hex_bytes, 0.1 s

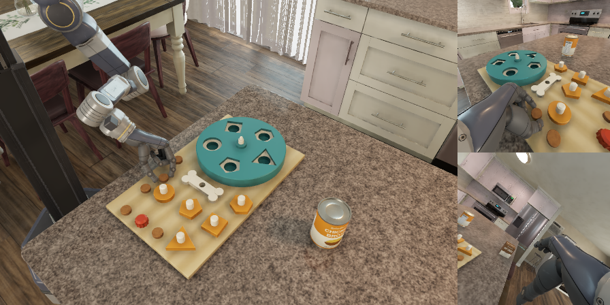R -433 482 396, 54 74 -40, 59 -67 -45, 96, tips 15 -12 123, 21 106 124, 4 106 125, -13 107 122, -28 104 102. L -177 692 604, 22 82 -53, -92 0 -39, 15, tips 16 -26 125, 15 -69 125, 6 -43 74, -10 -40 66, -21 -39 59. Base. Camera 720, 0 71 70, 100 0 0

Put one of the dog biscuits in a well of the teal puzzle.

8008008008008008000008008008008008008008008008008008008008008008007F9804804800800800E898057EE7FD80282A801800800800800800800800800800800800800
